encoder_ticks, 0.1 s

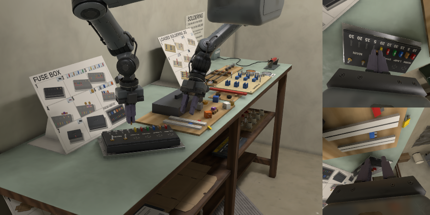R joints 32 54 -88 115 -28 -17 29, 242 -91 81, 0 59 -81, -100 0 0, 30. L joints 78 30 -123 105 -52 -18 -61, 363 144 97, 0 -5 -100, -67 -74 4, 5. Torso joints 632. Base. Camera -436 1377 649, 45 -83 -33, -88 -48 1
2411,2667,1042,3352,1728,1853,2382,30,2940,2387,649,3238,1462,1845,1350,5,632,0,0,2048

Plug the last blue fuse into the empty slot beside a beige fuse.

2396,2686,1037,3331,1745,1869,2350,30,2933,2353,637,3199,1447,1846,1326,0,632,0,0,2048
